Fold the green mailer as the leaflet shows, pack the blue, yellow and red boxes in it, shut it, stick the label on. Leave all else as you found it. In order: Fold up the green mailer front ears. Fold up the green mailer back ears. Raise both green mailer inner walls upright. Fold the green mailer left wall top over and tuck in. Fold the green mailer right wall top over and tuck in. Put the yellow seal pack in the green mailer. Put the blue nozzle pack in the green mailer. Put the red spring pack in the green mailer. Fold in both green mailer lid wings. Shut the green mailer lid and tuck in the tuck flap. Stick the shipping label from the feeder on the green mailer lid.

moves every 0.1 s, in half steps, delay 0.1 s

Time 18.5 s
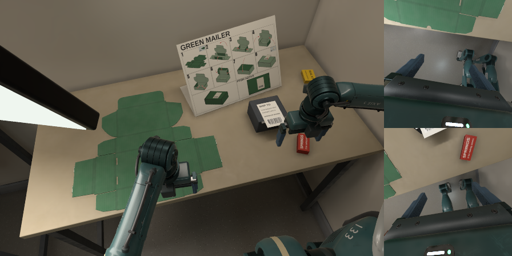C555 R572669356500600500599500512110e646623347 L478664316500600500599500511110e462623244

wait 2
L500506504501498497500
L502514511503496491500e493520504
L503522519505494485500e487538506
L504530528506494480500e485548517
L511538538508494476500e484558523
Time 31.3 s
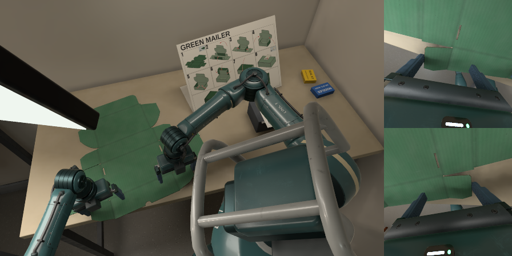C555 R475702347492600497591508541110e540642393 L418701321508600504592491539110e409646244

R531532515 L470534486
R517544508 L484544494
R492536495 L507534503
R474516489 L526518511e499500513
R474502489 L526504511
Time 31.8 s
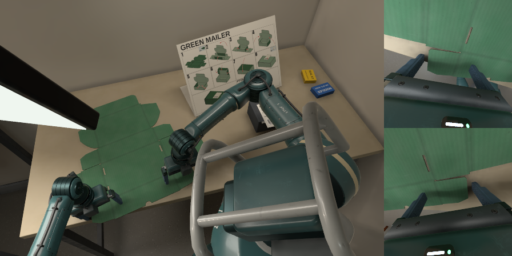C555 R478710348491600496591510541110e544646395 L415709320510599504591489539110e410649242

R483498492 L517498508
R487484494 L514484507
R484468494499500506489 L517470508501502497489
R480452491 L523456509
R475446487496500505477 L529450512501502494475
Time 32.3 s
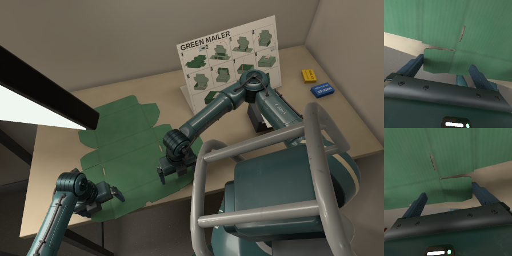C555 R476706347493600497591508541103e541644393 L416705321507600503591492540104e409647244

R465452482 L539456515
R463462483498500504478 L534462516502500496478
R462470482497498507500 L537472517504500495500
R462484482496500512478 L540484517505500490479
R463502483491500520500 L537500517509500480500
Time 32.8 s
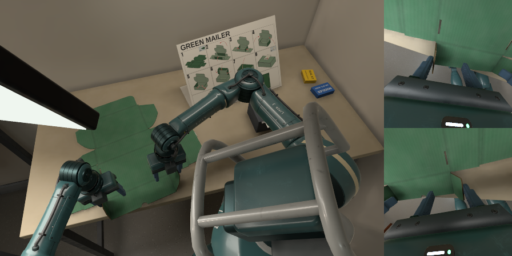C555 R467695343489599495590512541065e535639390 L426695325511599505591488539065e409644247

R467518486487500528479 L531516515512500471478
R475532490486500533500e532534520 L524532511514500467500e501524483
R480540491484500534491 L517540508516500466491e502524477
R485540491482500535500 L516542506516500466500e503532479
R487538494484500534500 L513538506514500467500
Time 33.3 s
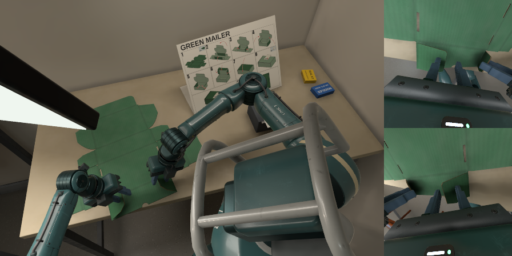C555 R460702340463592484583540538036e540647393 L433701328537591516584460536036e409649244

R492524495491500523500 L508524505509500477500
R500504500497500507500 L500504500503500493500
R513472506503500491500 L488474493497500509500
R528448513510500479500 L472450487491500520500
R550450522513500475500 L450448478489500526500
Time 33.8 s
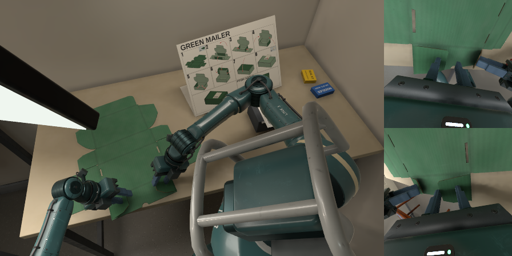C555 R460702340456587480580549536036e546652396 L432702328545587519580451534036e410653242

R562468536513500475496 L433468477489500526495
R542480565515500479500 L424480511495498525500
R510486589520500482508e511482502 L427486552501498523506e496482553
R488494596517500486500e502478499 L435494573502500522500e499484568
R483500587515502490519 L447500573503500519522e501490564
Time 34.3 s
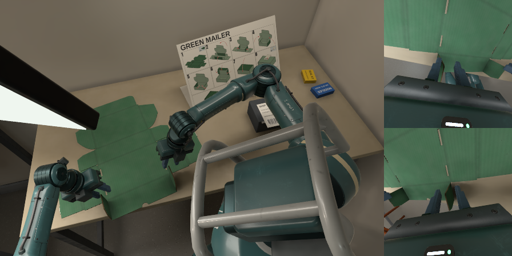C555 R469695356473596493587527541039e550642397 L415694331524596515589472537036e409647246

R480504575513502494500 L457506566504498514500
R477510567511502495519 L465510563505498511519
R476512566509500496500 L466514562504500509500
R478510565511500498520 L468512561504500509519
R478512565509502499500 L468512561504498509500
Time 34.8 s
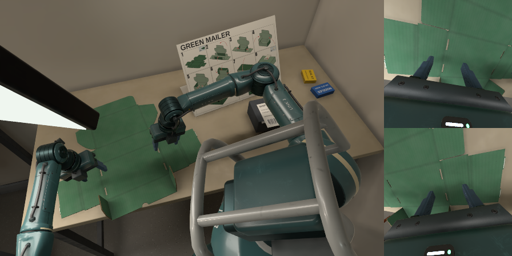C555 R464697375478598503589519543072e548640396 L404696348513597518591481537072e410646263

R476512566508502497519 L466512562504498509520
R476512566509500496500 L466512562504498509500
R476510566509500496519 L466512562504500509519
R476510566511502498500 L467512560504500509500
R477510560509502499500 L469512556505498508500
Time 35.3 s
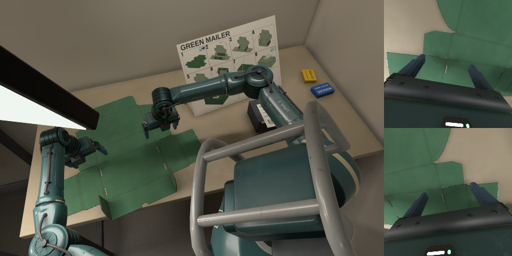C555 R458700393481598511589512543109e544641395 L395699365505598521592487537109e415647280

R486506538506500498500 L481508536
R495502515 L493502514502500503500
hold
hold
R491526494500502500500 L488526493
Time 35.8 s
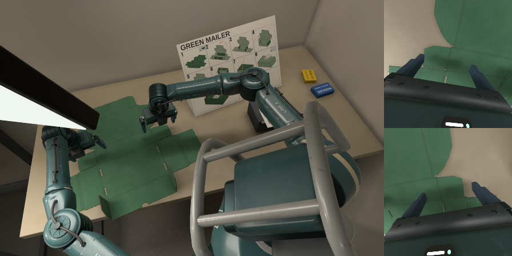C555 R455701399482597515590510543110e540642393 L392700371501597523592490537109e420648289

R485550491 L479550490e499518503
R486552490 L482552490
R492532495 L496532498
R487514494 L512514504
R480506491 L520508509
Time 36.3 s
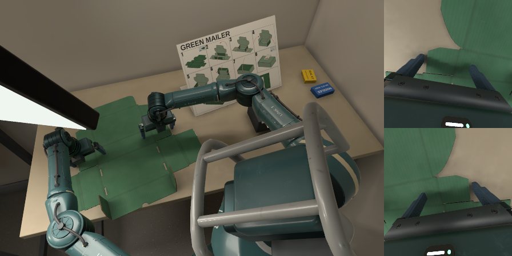C555 R453710398482597515590510543110e537647392 L389709370501597524592490537110e420651288

R482498490498500501500 L520500509
R490486495 L514490507
R490474495 L514478507
R490468492 L517470508
R492466495 L509466503
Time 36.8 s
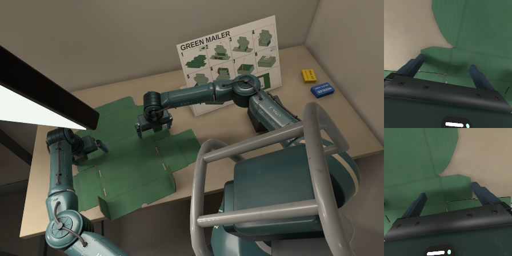C555 R450707397483597515590509542110e535646390 L392706371501597523592491537109e420651288

R493466497 L505466504
R513484506 L487482494
R536508515 L466508484
R535534518 L466534484
R517546508 L483546492
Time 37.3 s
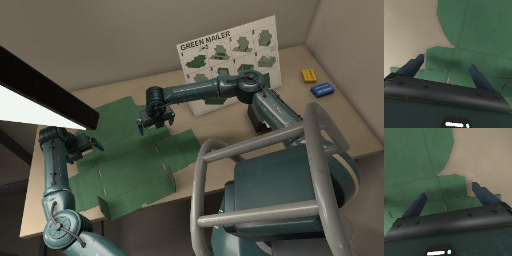C555 R454703398482597515590510542110e538643392 L389703369501597523592490537109e420649288

R491536497 L508536505
R474518489 L525518513
R474502489 L525504513e500492500
R485498491 L517500508e499492503
R487484492 L515486505
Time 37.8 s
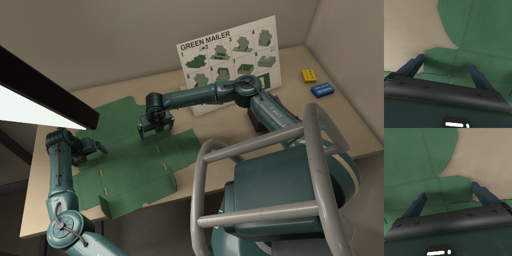C555 R452710398483597515590509542110e536647391 L390709370500597523592491538110e420651288

R485468491499498503489 L517470508501502497489
R481452489 L524454511
R474444486499498506476 L531446515501502494475
R461448477 L544452524
R455464474496498505477 L547468524503502493478
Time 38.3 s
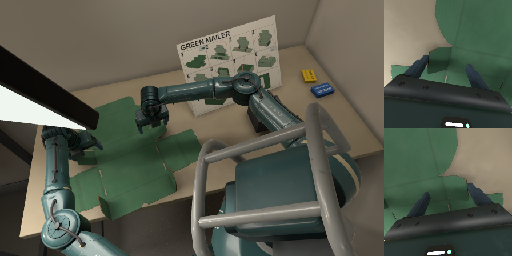C555 R449699396483597516590509542086e534642390 L394698371500597523592492537086e420647288

R461474485497500507500 L536474515503500493500
R462482482496498512479 L539482515505502490479
R463502483491496520500 L537500517509504480500
R467518486487494528479 L533518514513506472478
R475532487486492533500 L525532510514508467500
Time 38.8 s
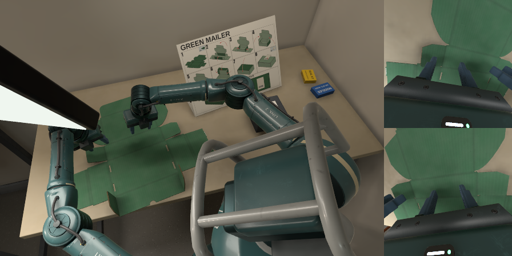C555 R438696391473596510588520544050e528642386 L404695376511596527591479535049e420646289

R483538492484492534491 L519540507514508467491
R486540493484492534500 L516542506516508466500
R487536494486492533500 L514538507514508467500
R492522495491494523500 L509524503510506479500
R500504500497498507500 L503504501503502493500
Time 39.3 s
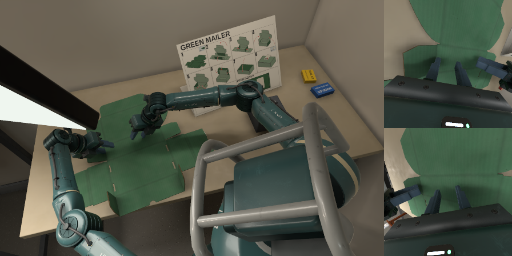C555 R434705389446584496574550545036e538654392 L409705378541584537583449524036e422656291

R513470506503502491500 L486470493497498509500
R528446513509506480500 L471444488491494520500e485452488
R550448522511506476500 L448448479487494525500
R569468522510506475496 L437466465487494525496
R577484490503504472500e526460511 L457482437481496519500
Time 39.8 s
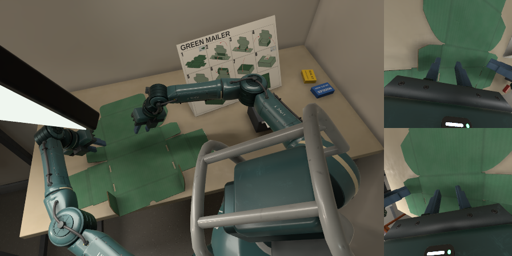C555 R442697392456590502581539545036e540648393 L401696375528590533588462529036e421650290

R574488449496504472505 L487486411478496514505
R567492442494502476500 L496494410479498511500
R563502457492502481521 L489500424481498508521
R557510477496502486500 L481508445486498504500
R552512488496500491519 L476510456491500504519
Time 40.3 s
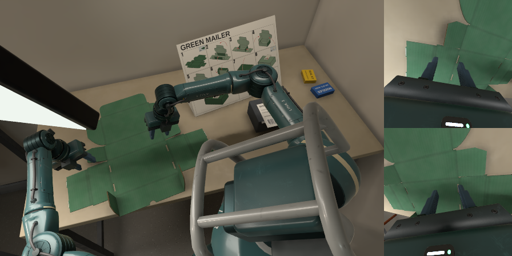C555 R460695383475597500588523541052e547641396 L396694355517597518590478537052e414646276

R548512493496500491500 L473514458492500503500
R547514496498500489520 L471514462492500503520
R547514496499500491500 L471514462493500504500
R548514497497500492520 L471514462492500505520
R550514496497500492500 L469514460492500505500
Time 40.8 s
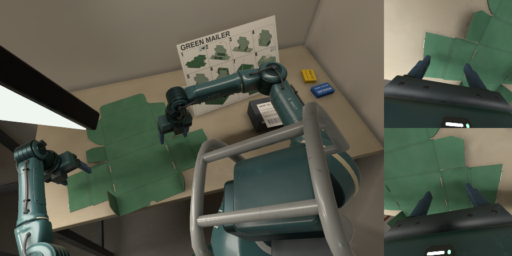C555 R472698381483598498590517541086e555642398 L388697344513598511591483538086e412646270

R547514496498500489519 L472514464493500504520
R547514496498500489500 L471512462493498504500
R546512497497500492500e516504502 L473510465493500504500e497494488
R529508498e518498502 L483506478
L493502493498500501500
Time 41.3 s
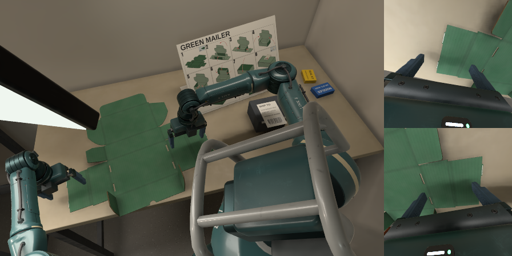C555 R485701380490599496591511541110e562643400 L381701335510599505591489539110e411647266

hold
hold
hold
hold
R480500520506502501500 L517500537506502501500
R460500541512504504500 L533500576509502503500
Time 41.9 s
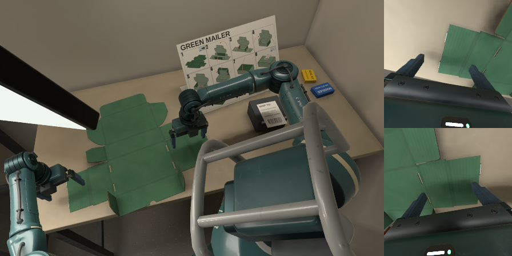C555 R485701380490599496591511541110e564642400 L380701334509599504591490539110e411647266

R449500547513502506500 L542500597513502506500
R449498547513502506500 L540498595513502506500
R449496547513504506500 L538498592513504506500e520496556
R449498547513504506500 L540500595513504506500
R451500546513502506500 L538498595513502506500
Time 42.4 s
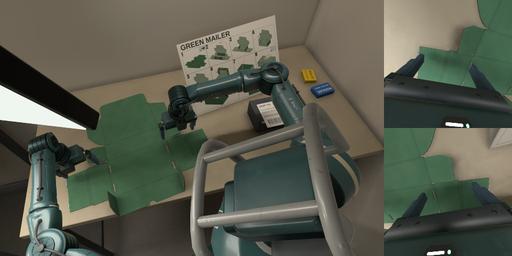C555 R473701392486599507591510539110e555642399 L390701357506599515593489536110e415647279

R455500544513502506500 L538498588513502506500
R471498528 L524500556509502503500
hold
R497500499501500502500 L498500501
R500500500
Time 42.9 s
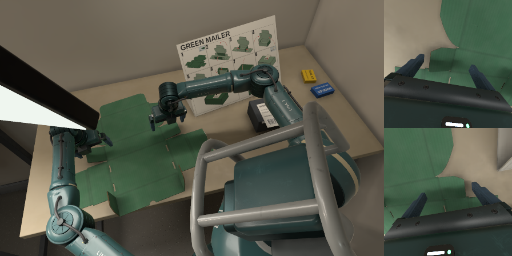C555 R464701400483597515592510539110e548642397 L398700374502597523594490533110e421648290

hold
hold
hold
R498526497 L506514501
R494550494 L512526504
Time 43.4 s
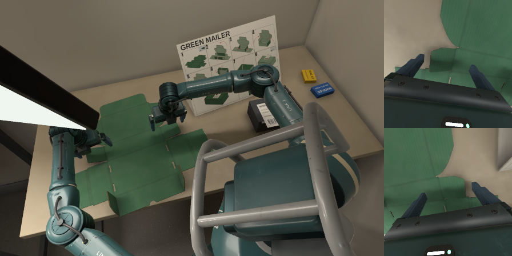C555 R464701400483597516592510539110e549642397 L398700374502597523594490533110e421648290

R486548490 L516524506
R477524491 L520510509
R480506491 L516502506
R486496493
R486488493 L509502503
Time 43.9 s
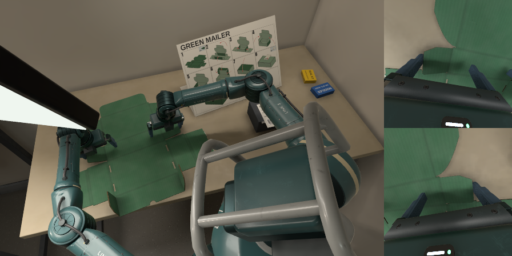C555 R461709399484597516592509538110e545646395 L401704375501597523594491534110e421650290

R486484493 L512504504
R486482493
R485480491498498504486 L513502506500502496486
R486470493 L510484505
R483458492499500503476 L516464506501502497473
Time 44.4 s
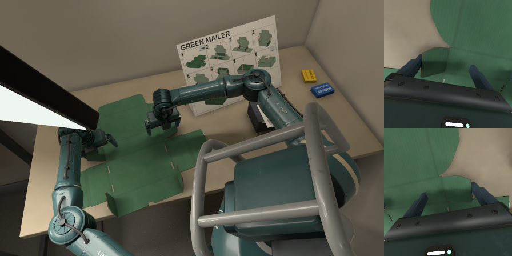C555 R459705398484597516592509538100e543644394 L402704376502597523594491534104e421650290

R476454489 L523456509
R470458486499498503479 L531458511502500499477
R464470485497498507500 L538470514503500493500e503482505
R460484483496498512480 L540484517504502488480e504490507
R464504485491496520500 L536504515509506480500
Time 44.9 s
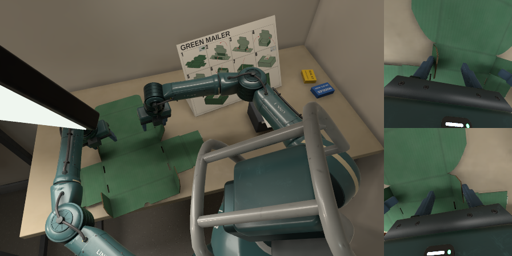C555 R451695395480597515591513539062e538640392 L409694378505597524594487533063e422645291

R469520489489492526481 L531520511510508472480
R476532492487492532500 L522534507513506468500
R481540493487492535493 L519540507513506465492
R486540493487492535500 L515540505513508465500
R487536494487492532500 L512538504513508468500
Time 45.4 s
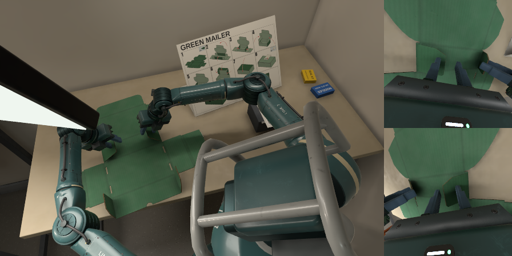C555 R445702392455589503582540541036e543648395 L416701381532589533588459525036e422653291

R492524498491496520500 L508524502509504480500
R500504500 L500504500502502496500
R513472506503502491500 L488474496495498510500
R529450512509504480500 L472450490491496520500
R551448519510506475500 L446448480490494525500
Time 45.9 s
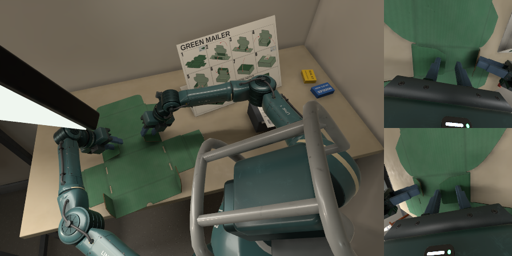C555 R445702392448586499578547541036e549653397 L416701381539586534585453522036e423656292

R570468519509506473495 L436466468487494525495
R577482486501504473500 L454480440483496521500e474468460
R573486448494504473507e519470504 L484486413479496516508e461474432
R567492438492504477500e517474504 L492492407479496511500e466480429
R559500455492502481515 L487498425483498506521
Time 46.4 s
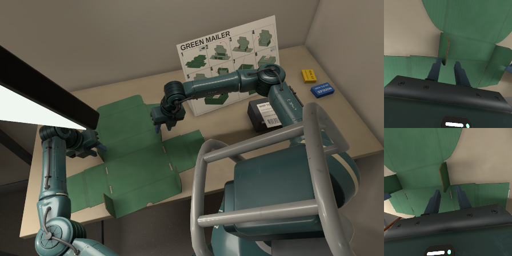C555 R463694388470595503588527539039e553643398 L405694366521595522591473531036e417647284

R555510474494500487500 L478508445487500506500
R549512487496500491519 L473514458491500504519
R548512493496500491500 L471514462492500505500
R549514495496500491520 L469512463492500505520
R548514493499500491500 L469512463493500504500
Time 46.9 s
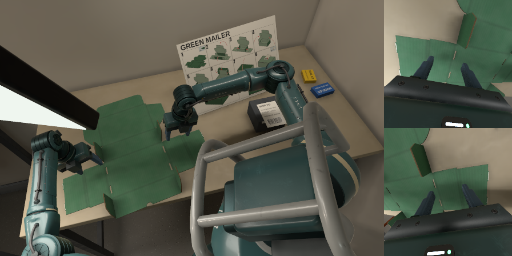C555 R476696383480598499591519537071e560642400 L399696352515598513592481533071e413646274

R548514493499500491520 L469514463492500503520
R548514493497500492500 L469514463492500503500
R549514495496500491520 L470514465493500504519
R547514496497500492500 L469512463492500505500
R544512495497502492500 L470512465492500505500
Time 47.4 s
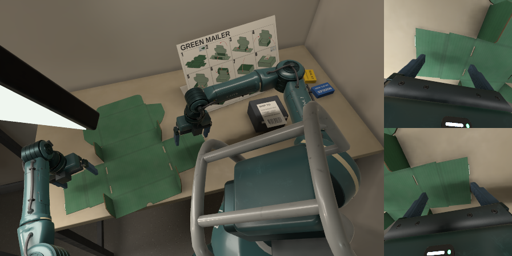C555 R489700381487599497592513537109e568643401 L391700343512599506593487534109e412647270

R528508496498502494500 L481508479
hold
hold
hold
hold
hold
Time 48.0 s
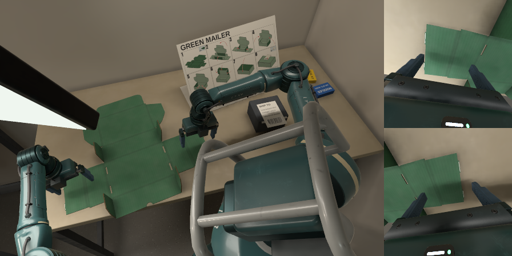C555 R494701380490599496593510536110e572643401 L387701339510599504593489535110e411648268

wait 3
R487526499500498500500 L492526495e499502498
R475550495500496500500e474520500 L486550490
R480550494500496500500e476518499 L487550492
R488532496e486510500 L496532498
R487518494 L512516504
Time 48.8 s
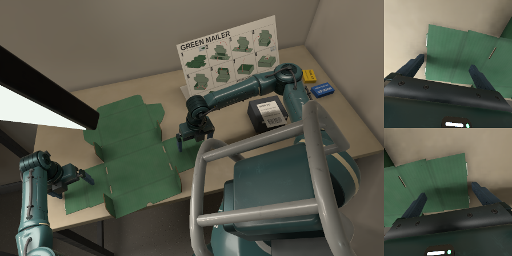C555 R490709379490599496592510538110e568646401 L385708338510599504593489535110e411649267

R477506491 L523508509
R475498490 L521500510501500497500
R484488494 L516490506
R484478494 L517480508
R486470493 L519472511
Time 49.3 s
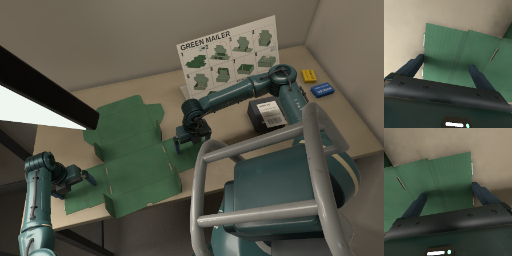C555 R488710379494600497592507538110e564646400 L387709338508600503593492536110e411650267

R480466491 L525470513
R475462487 L529468515
R470462486 L534466516
R472470487 L531472515
R499496498 L505500504
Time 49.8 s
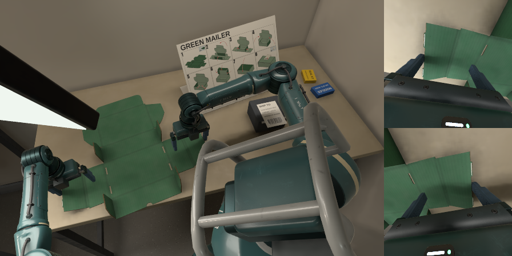C555 R486701378493600498592507537110e562643400 L389700339507600503593493536110e411646267

R531524511 L473528491
R540546517 L462550486
R533554514 L468554487
R516536506 L484536494
R507514503 L494514499
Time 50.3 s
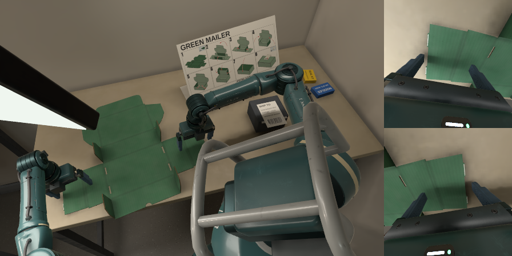C555 R492708380491599496592510538110e569646401 L384707337510599503593490535110e411650267

hold
hold
R483502492 L514502507
R466504484 L525504513
R468504487 L524504511
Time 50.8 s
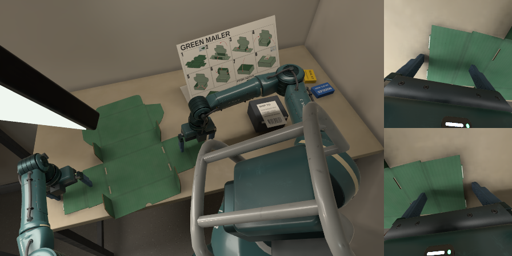C555 R491710380490599496592511538110e569647401 L384709337510599504593489535110e411651268

R482498495 L516498506
R488484496 L514486507
R486468493499500503489 L515470509501502497489
R482454490e486474497 L521456510
R476448489499498506475e489470498 L526450511502502496475e499476498
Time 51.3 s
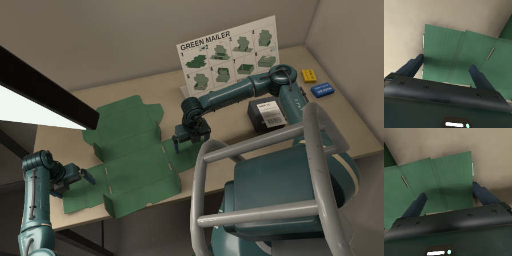C555 R487707378492600497592508537110e564646400 L387706338508600503593491536110e411650267

R467450486 L536452515e499476503
R460460483498498504477e484490498 L540462517501502494460e500480504
R460474483e467490493 L542478518
R458486482499500503479 L545488518501502497460
R459504484 L544504517501502497467
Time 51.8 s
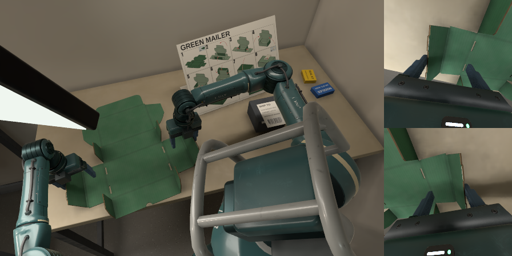C555 R480696375491600496592510538070e557640399 L394695341509600503593491535088e411644267

R461522485498500501479 L539522515501500497461
R471536488 L530536514
R477544491500500500489 L523544509500500500475
R480552491 L522552507
R480552491 L519554507
